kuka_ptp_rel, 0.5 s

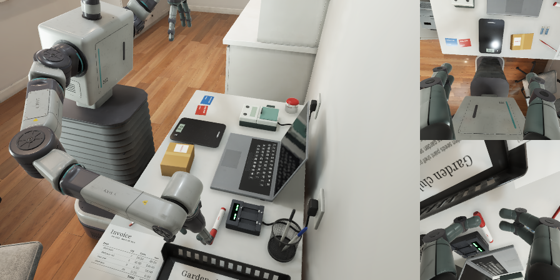R joints 78 63 -67 59 -90 86 14, 626 -510 825, 1 18 -98, -94 34 6, 28, tips 0 -23 129, 12 22 130, -12 22 130. L joints 150 23 -103 91 -46 97 -25, 415 12 1215, 0 0 -100, 0 -100 0, 126, tips 0 75 145, 12 -74 147, -12 -74 147. Torso joints 188. Camera 796 -931 1545, -21 74 -64, 96 27 0

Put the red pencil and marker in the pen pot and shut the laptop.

R: PTP_REL {A1 7.46, A2 -6.83, A3 -6.87, A4 -3.71, A5 -3.97, A6 0.72, A7 -8.07}
L: PTP_REL {A1 0.00, A2 -0.08, A3 0.00, A4 -0.02, A5 0.01, A6 -0.02, A7 0.04}
